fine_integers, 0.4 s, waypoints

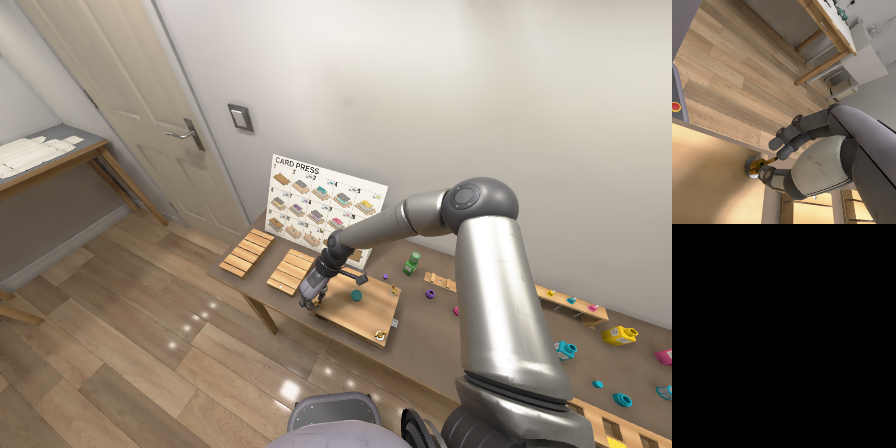R 383 26 890, 1 0 -100, -54 84 -1, 16, tips 13 26 104, 20 54 105, 6 54 105, -8 33 55. Base. Head -5 49. Camera 129 -8 1498, 66 -6 -75, -9 -100 0
38265,2577,89013,-8721,30063,-55,1570,1263,2570,10407,1976,5410,10493,571,5389,10511,-829,3344,5515,0,0,0,-875,8504

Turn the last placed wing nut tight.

38495,2302,88620,-21528,22909,-69,646,1361,3341,10163,1976,5081,10393,497,5013,10364,-829,3344,5315,2,1,1,-867,8502
